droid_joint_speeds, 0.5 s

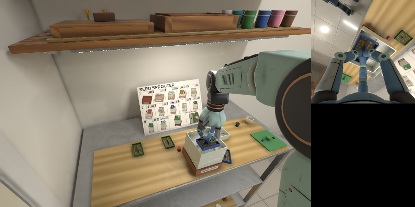R joints 19 7 101 2 67 -20, 391 -136 210, -8 0 -100, 100 2 -8, 1, tips 0 -11 146, 6 4 145, -6 4 145. Torso joints 235. Base. Head -16 34. Camera 60 186 662, 80 -23 -56, -28 -96 0

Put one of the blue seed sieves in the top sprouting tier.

[-0.02, 0.05, 0.14, 0.00, -0.24, 0.00, 1.00, 0.000, 0.000, 0.000, 0.000, 0.000, 0.000, 0.000, 0.000, 0.000, 0.000, 0.000, 0.000, 0.000, 0.00, 0.00]
